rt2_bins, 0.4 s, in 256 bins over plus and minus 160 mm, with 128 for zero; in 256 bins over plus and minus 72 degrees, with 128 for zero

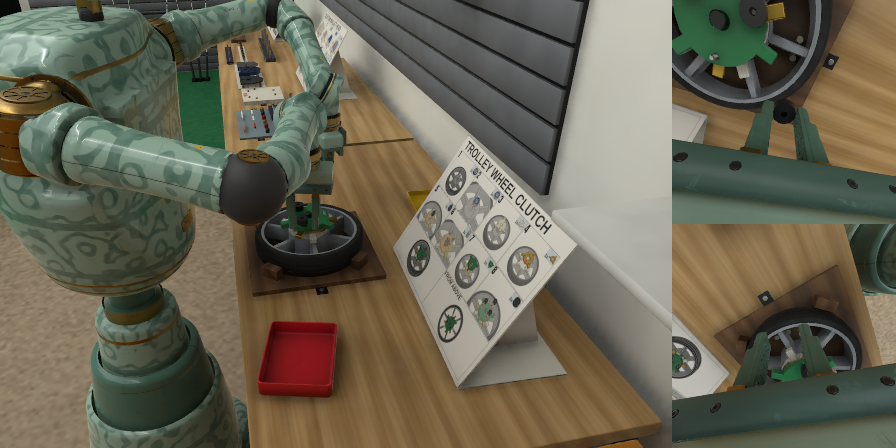R 382 -11 145, -1 1 -100, -100 2 1, 33. L 408 224 125, 0 -1 -100, -38 92 -1, 24. Base. Camera 501 -909 679, -5 86 -51, 100 6 -1

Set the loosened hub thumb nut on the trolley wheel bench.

0 118 193 115 128 128 116 178 128 215 107 128 127 54 255 128 128 128
